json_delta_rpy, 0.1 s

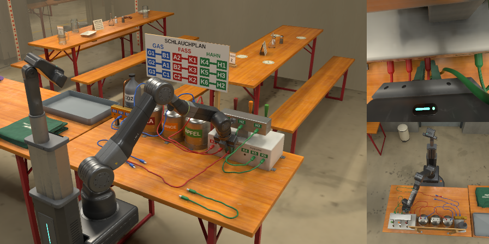R 704 -299 68, 43 0 -90, 0 -100 0, 15. Base. Camera -948 -1059 1099, 76 48 -43, 53 -85 -1

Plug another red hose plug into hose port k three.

{"arm": {"position": {"x": -0.3, "y": 0.0, "z": 0.0}, "rotation": {"roll": 0.1, "pitch": 0.1, "yaw": -0.3}, "grip": 0.27}}
